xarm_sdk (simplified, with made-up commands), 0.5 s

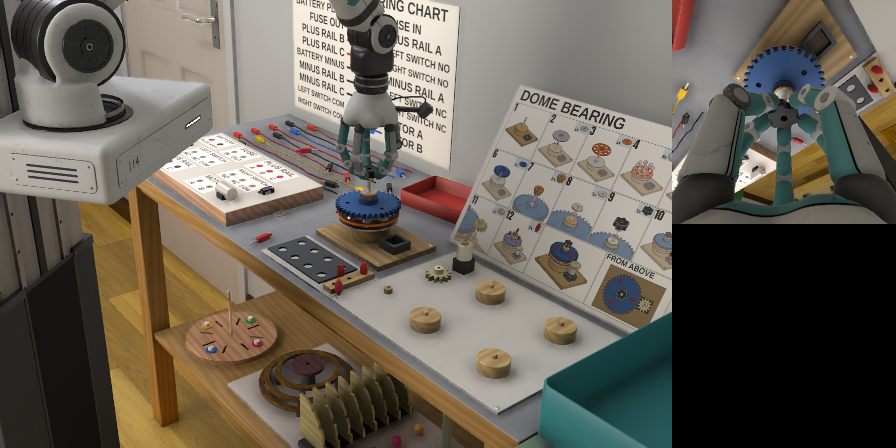R 367 450 135, 0 0 -100, -74 -67 0, 30, tips 0 -22 146, 22 -7 147, 14 19 145, -14 19 146, -20 -7 146. Base. Camera 686 -938 682, -24 87 -42, 96 27 0
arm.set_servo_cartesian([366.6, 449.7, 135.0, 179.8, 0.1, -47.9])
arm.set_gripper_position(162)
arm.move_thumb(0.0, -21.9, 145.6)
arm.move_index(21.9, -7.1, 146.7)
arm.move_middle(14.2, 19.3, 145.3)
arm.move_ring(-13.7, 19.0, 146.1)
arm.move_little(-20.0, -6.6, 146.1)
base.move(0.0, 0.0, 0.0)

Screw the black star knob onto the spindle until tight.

arm.set_servo_cartesian([366.6, 449.0, 124.7, 179.8, 0.1, -48.0])
arm.set_gripper_position(84)
arm.move_thumb(0.0, -8.6, 138.9)
arm.move_index(-1.0, -0.8, 133.7)
arm.move_middle(3.0, 4.1, 136.1)
arm.move_ring(-0.6, 1.2, 134.2)
arm.move_little(-1.9, 1.9, 135.8)
